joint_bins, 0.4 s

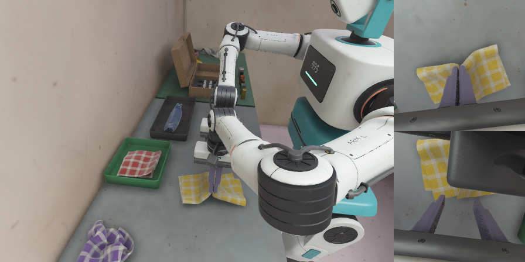R joints 95 4 -110 96 94 -70 2, 380 39 75, 0 0 -100, 100 -4 0, 60. L joints 90 40 -107 116 -97 74 164, 386 150 66, 0 0 -100, 100 -4 0, 3. Torso joints 388. Base. Camera 408 623 624, 7 -81 -58, -99 -12 4

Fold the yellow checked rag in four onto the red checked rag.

130 129 130 129 129 126 128 125 130 129 130 129 131 131 128 0 128 128 128 128
